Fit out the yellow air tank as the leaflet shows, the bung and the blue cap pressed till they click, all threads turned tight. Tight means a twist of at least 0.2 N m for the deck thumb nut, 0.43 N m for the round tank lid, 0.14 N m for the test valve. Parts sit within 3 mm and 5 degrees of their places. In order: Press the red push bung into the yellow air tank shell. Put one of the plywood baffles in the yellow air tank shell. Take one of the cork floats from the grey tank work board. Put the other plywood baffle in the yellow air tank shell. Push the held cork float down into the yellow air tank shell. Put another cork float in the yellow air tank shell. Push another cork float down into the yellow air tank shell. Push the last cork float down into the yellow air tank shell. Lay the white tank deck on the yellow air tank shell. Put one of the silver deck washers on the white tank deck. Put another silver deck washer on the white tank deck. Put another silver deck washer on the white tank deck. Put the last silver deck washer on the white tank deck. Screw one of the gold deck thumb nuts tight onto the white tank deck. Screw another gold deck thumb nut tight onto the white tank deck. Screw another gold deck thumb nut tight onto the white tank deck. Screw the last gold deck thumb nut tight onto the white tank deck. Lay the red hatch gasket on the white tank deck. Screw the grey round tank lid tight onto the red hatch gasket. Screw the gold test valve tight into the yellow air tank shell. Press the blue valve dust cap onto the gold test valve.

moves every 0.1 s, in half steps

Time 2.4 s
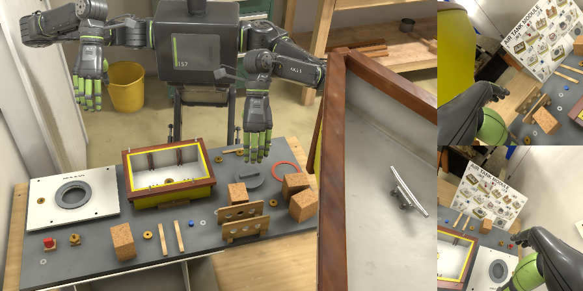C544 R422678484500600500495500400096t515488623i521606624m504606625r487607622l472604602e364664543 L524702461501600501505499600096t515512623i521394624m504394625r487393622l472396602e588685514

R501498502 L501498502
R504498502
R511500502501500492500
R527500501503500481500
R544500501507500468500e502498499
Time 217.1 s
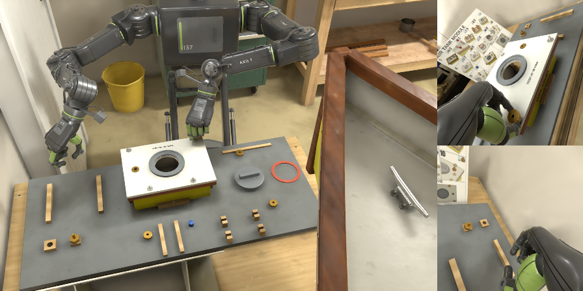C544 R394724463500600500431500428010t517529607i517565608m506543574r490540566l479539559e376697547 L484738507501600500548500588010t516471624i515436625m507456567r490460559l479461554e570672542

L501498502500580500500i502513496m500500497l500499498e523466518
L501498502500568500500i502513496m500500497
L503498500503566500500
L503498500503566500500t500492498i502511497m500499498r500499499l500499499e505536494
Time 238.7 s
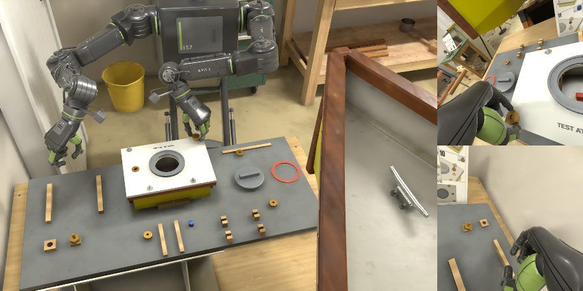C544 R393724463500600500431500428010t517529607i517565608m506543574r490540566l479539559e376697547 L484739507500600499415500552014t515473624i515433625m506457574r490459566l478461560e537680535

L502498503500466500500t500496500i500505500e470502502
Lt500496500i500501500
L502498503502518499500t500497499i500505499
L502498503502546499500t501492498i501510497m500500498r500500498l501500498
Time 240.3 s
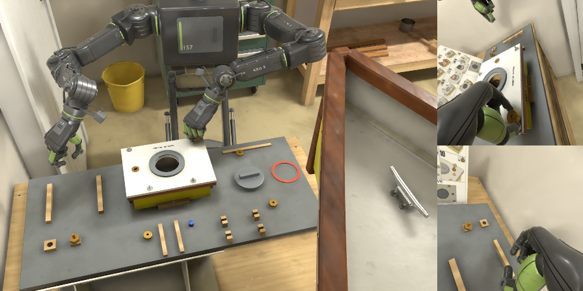C544 R393724463500600500431500428010t517529607i517565608m506543574r490540566l479539559e376697547 L485739507501600500583499556009t516470624i515436625m507455564r490458557l478460552e575675544

L503498500500568500500m500499499r500499499l500499499e499528496
L501500502500568500500
L501498502502574499500e478542486
L501498502502586499500
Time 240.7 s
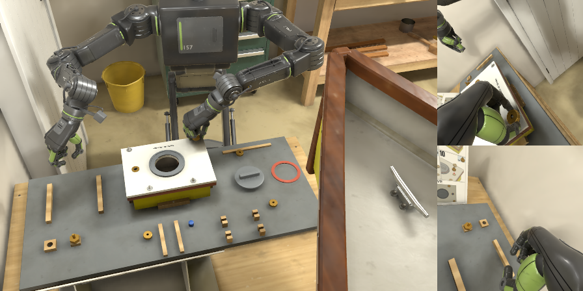C544 R394724463500600500431500428010t517529607i517565608m506543574r490540566l479539559e376697547 L485739507501600499600500507010t517470624i515436625m507454563r490457556l478459551e574682543

L501500502502594499500
L500500503502602499500t498488497e416530471
L500498503500610497500
L500498503502612496500
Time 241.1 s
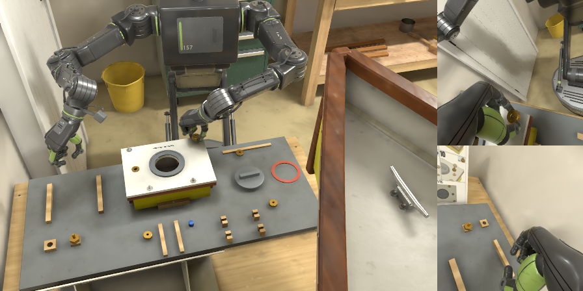C544 R394724463500600500431500428010t517529607i517565608m506543574r490540566l479539559e376697547 L484739507499600499578500437010t517470624i515436625m507454563r490457556l478459551e558689537

L501498504502606496500e377496484
L501498504500588497500
L501498504500568497500
L502498503500538497500
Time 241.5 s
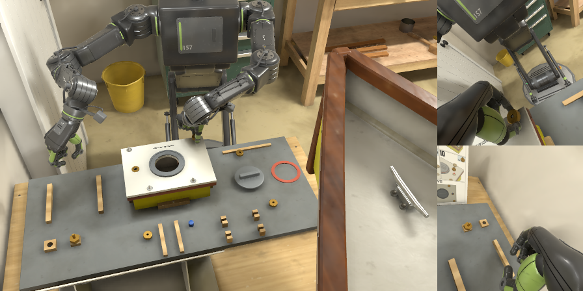C544 R393724463500600500431500428010t517529607i517565608m506543574r490540566l479539559e376697547 L484739507499600500523500403010t517470624i515436625m507454563r490457556l478459551e537688535

hold
hold
L502498503499496498500t497489496
L502498503499478498500t499495499i501506499
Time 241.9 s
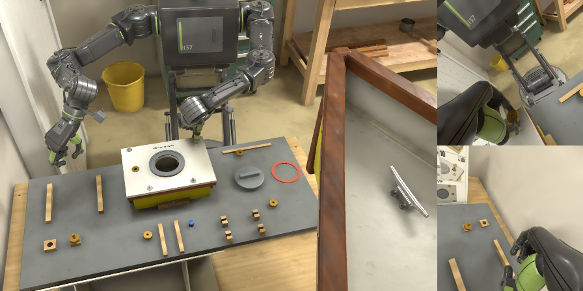C544 R394724463500600500431500428010t517529607i517565608m506543574r490540566l479539559e376697547 L484739507500600500519500402010t516470624i515436625m507454563r490457556l478459551e536688535

L501498502500456500500t501500500i500499500
L501498502498428501500t501502500i500498500e570500500
L504500502498406501500t501504500i500496500
L505498504500394503500t500505500i500495500m500501503r500501502l500501501
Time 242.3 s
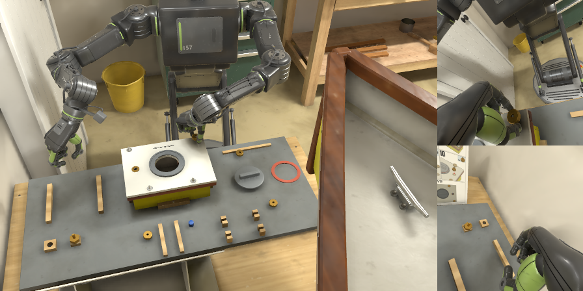C544 R393724463500600500431500428010t517529607i517565608m506543574r490540566l479539559e376697547 L484739507501600499556499417013t516472625i515434625m507454563r490457556l478459551e551689535

L504496502501390504500i500497500m500502507r500501504l500501503e609492524
L504496502500394503500t499502500m500502507r500503505l501502506
L502498503498400504500m499501507r500501506e573458527
L502498503498410504500
